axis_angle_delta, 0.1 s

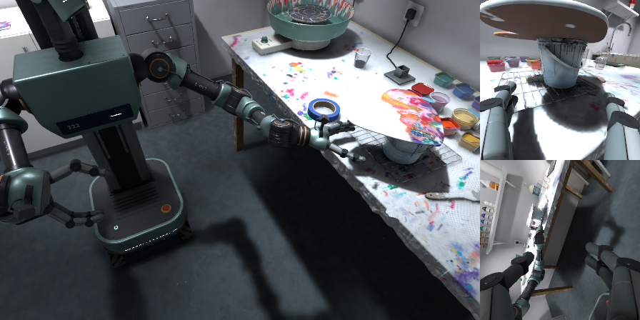R 565 -10 179, 14 90 -42, 37 -44 -82, 79, tips 0 -49 145, 12 47 147, -12 47 147. L 579 704 44, 51 86 -7, 86 -51 0, 126, tips 0 75 145, 12 -74 147, -12 -74 147. Camera 1022 98 678, -61 29 -73, 43 90 0

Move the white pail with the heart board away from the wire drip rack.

right position: 0.0 0.0 0.0; gripper: 7.9; thumb: 0.0 0.1 0.0; index: 0.0 0.0 0.0; middle: 0.0 0.0 0.0
left position: 0.1 0.2 -0.2
